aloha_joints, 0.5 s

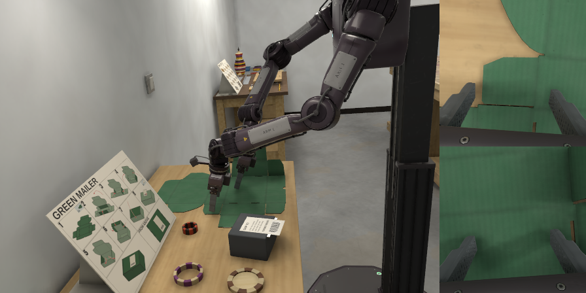R joints 61 8 -117 61 -38 -27 142, 510 -39 23, 33 -1 -94, 0 -100 1, 88. L joints 24 10 -24 55 -29 -56 48, 573 151 35, 22 -5 -97, 0 -100 5, 88. Torso joints 929. Base. Camera 301 1274 639, 19 -92 -33, -98 -16 -11
[0.416, 0.166, -0.413, 0.952, -0.505, -0.976, 0.829, 0.80, 1.070, 0.137, -2.043, 1.059, -0.662, -0.475, 2.470, 0.80, 0.929, 0.000, 0.000, 0.000]

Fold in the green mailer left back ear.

[0.424, 0.164, -0.418, 0.936, -0.497, -0.968, 0.824, 0.80, 1.039, 0.119, -2.051, 1.006, -0.631, -0.461, 2.446, 0.80, 0.929, 0.000, 0.000, 0.000]
